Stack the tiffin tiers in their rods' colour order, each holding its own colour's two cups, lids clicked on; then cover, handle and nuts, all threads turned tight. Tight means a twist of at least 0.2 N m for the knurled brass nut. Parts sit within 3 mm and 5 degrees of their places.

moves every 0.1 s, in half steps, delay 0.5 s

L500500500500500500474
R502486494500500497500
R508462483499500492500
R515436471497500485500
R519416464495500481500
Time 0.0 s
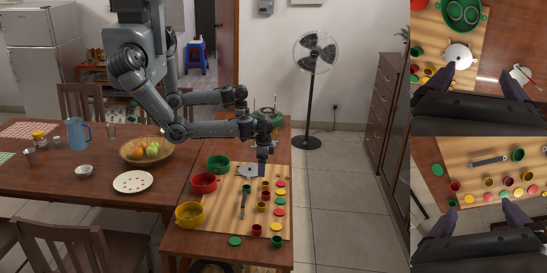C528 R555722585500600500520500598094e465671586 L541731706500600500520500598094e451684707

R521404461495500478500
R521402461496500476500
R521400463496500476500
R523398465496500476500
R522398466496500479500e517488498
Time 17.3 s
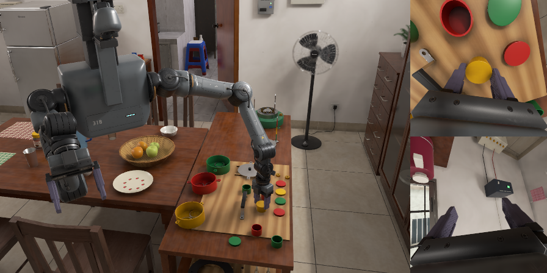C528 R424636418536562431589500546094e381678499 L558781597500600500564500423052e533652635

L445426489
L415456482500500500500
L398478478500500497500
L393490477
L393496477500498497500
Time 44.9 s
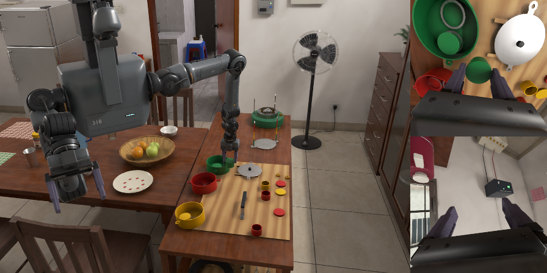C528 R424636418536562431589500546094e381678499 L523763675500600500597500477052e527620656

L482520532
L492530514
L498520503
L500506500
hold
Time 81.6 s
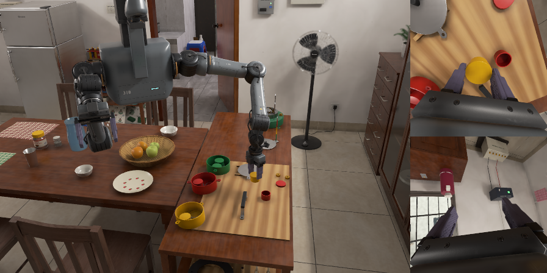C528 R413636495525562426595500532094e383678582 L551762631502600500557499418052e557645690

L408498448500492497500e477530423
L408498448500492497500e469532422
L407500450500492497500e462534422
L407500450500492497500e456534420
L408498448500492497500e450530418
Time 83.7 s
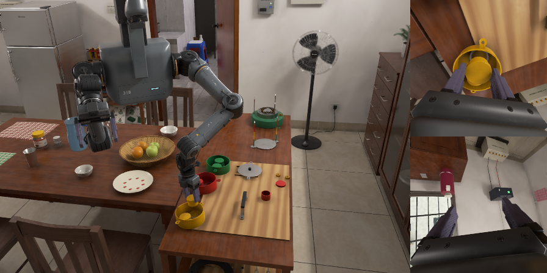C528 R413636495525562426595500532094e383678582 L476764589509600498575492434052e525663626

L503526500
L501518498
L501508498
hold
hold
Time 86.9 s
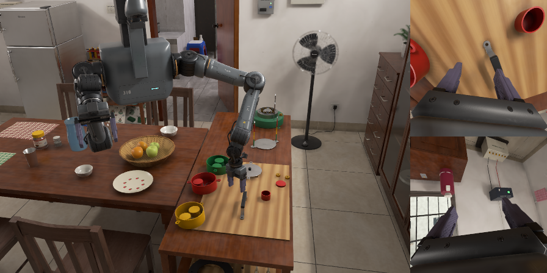C528 R413636495525562426595500532094e383678582 L533769618505600499569496428068e554651667

L597502551502504501500
L596502550502504501500
L597502551500504503500
L590506548
L579512542500502500500
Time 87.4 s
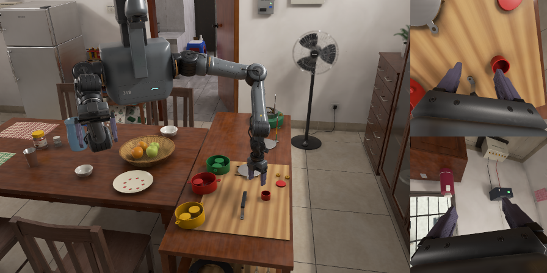C528 R413636495525562426595500532094e383678582 L559770632502600499567498426068e557645682

L553522529
L527532514500502500500
L509530505
hold
hold
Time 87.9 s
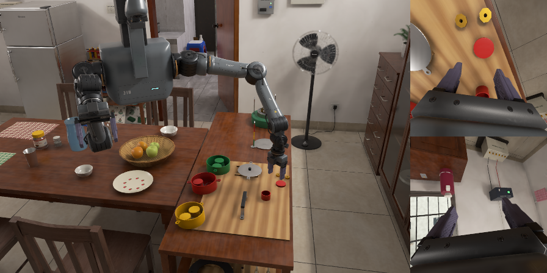C528 R413636495525562426595500532094e383678582 L585771646500600500564500424068e557644687

L500500500
hold
L500512500
L500534500
L499546502
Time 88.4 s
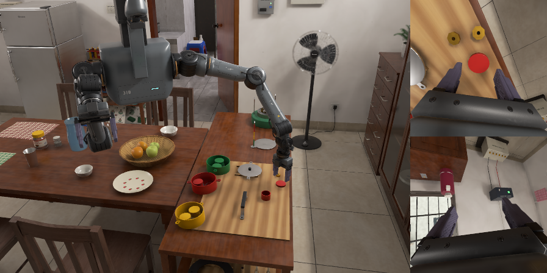C528 R413636495525562426595500532094e383678582 L591777649500600500563500423068e556649683

L499542502e490528471
L502530501500500500460
L501516498500500500460
L500508500500500500460
hold
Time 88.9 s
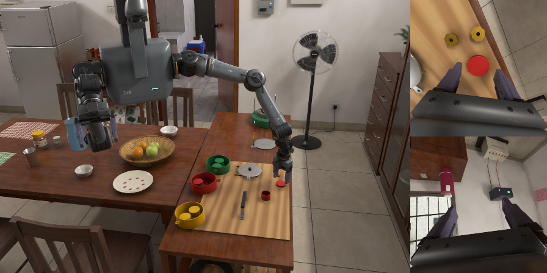C528 R413636495525562426595500532094e383678582 L591781649500600500563500423068e555652681

hold
L500500500500500500460
L500500500500500500490
L500500500500500500490
L500500500500500500490
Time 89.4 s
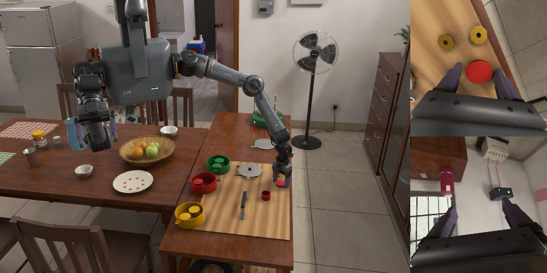C528 R413636495525562426595500532094e383678582 L591787649500600500563500423061e553657676

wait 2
L500478500
L498460496
L493458487500504500500
L477468471500512500500
L457470448500520500500
L445470434500524500500
L440470427500528500500
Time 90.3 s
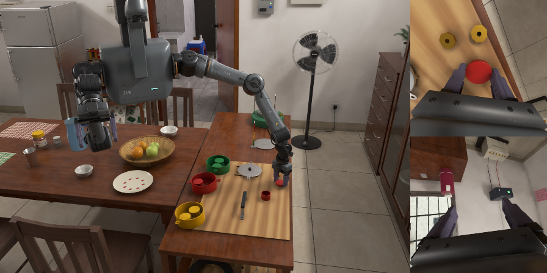C528 R413636495525562426595500532094e383678582 L591784649500600500563500423052e554656677

L440470427502528501500
L442470429502526501500
L448474434500524500500
L462488452500518500500
L477502471500510500500
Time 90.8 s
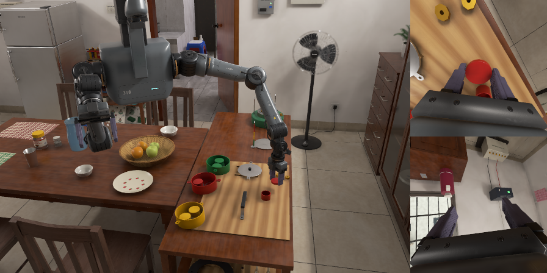C528 R413636495525562426595500532094e383678582 L581775637500600500550500414052e556648679

L489514489500504500500
L497520498e496506486
Le497502490
L501504498
hold
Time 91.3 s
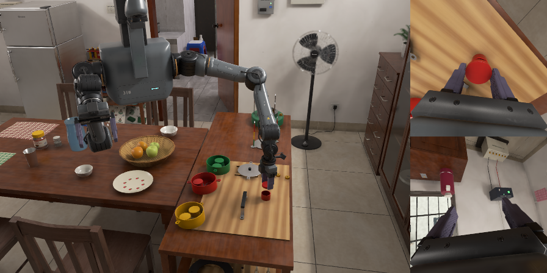C528 R413636495525562426595500532094e383678582 L567769620500600500531500405052e556646672

hold
L499516502
L500532503
L499534502
L500526500
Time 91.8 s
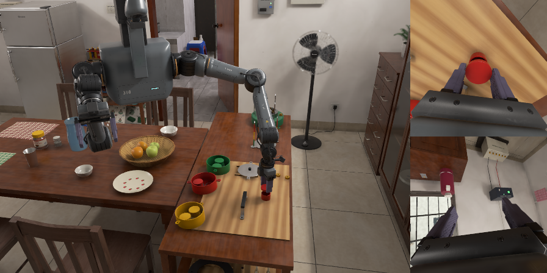C528 R413636495525562426595500532094e383678582 L567772619500600500530500405052e555648669

L501520498
L500520500
L500518500
L500518500
hold
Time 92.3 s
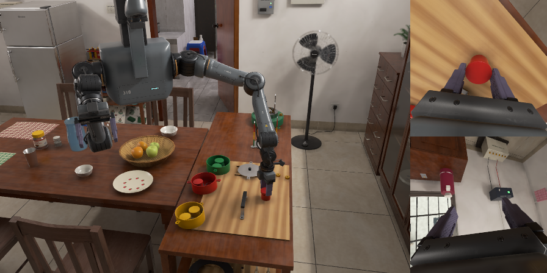C528 R413636495525562426595500532094e383678582 L567778620500600500530500405052e553651666

L499518502
hold
hold
L499494502
L497472500
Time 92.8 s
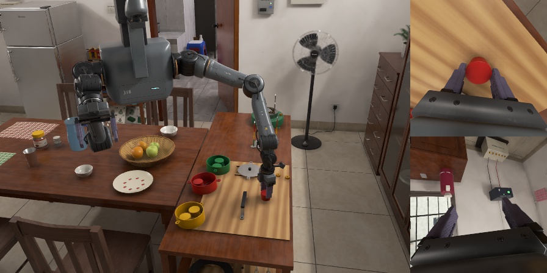C528 R413636495525562426595500532094e383678582 L567781619500600500530501405052e552654665

L489458504500502500500
L475458509500504500500
L447468519501508498500
L421476529500512497500e511476531
L407480534500514497500
L405478537501514496500
L403478536501514496500
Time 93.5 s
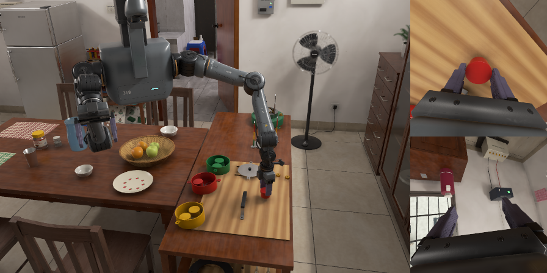C528 R413636495525562426595500532094e383678582 L566776620500600500529500404052e554650668

L403478536500516497500
L404478534500516497500
L405478537501514496500
L403478536501514496500e498506480
L404478534501516496500
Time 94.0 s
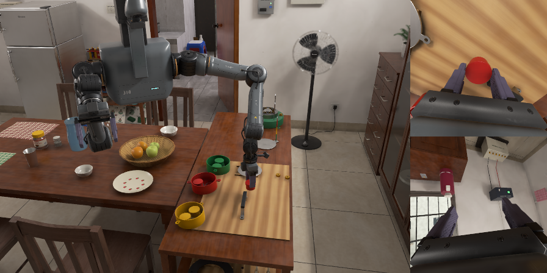C528 R413636495525562426595500532094e383678582 L545769628504600500519499402052e557645677

L404478534501516496500
L406480535501514496500
L420488531500512497500
L439500523500510497500
L465518516
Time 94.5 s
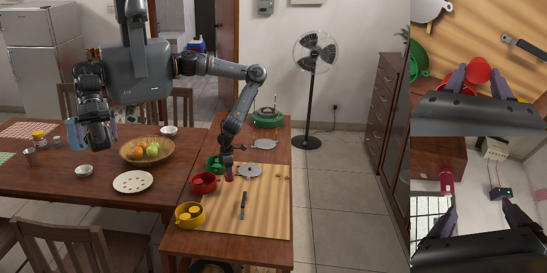C528 R413636495525562426595500532094e383678582 L519762638508600499505499400052e557645677

L486530504e489518481
L499522502
hold
hold
hold
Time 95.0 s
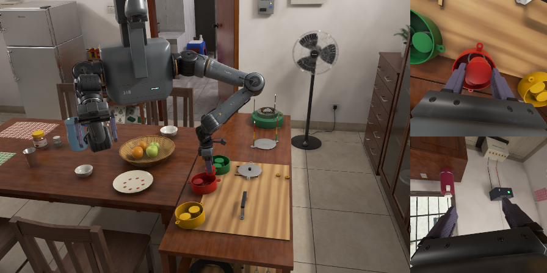C528 R413636495525562426595500532094e383678582 L496759646511599498492499400052e552653665

L501520498
L504540498
L504552498
L507552498
L506544499
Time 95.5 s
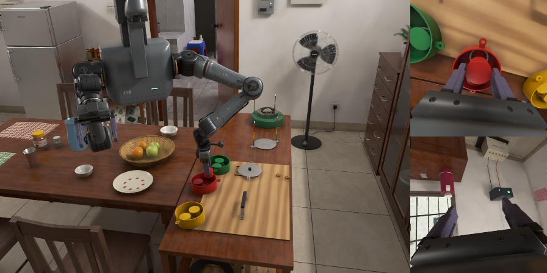C528 R413636495525562426595500532094e383678582 L494763647511599498492499400052e551655663

L503534500
L503524500
L502518501
L502510501
hold
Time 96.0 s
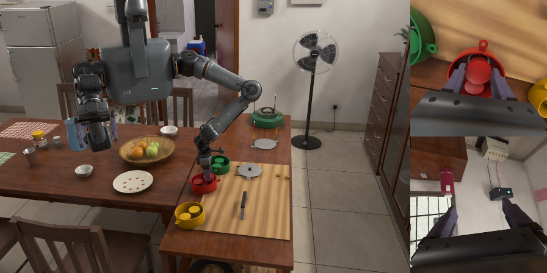C528 R413636495525562426595500532094e383678582 L495773646512599498492499400052e549660663

hold
L500502500500500500512
hold
hold
hold
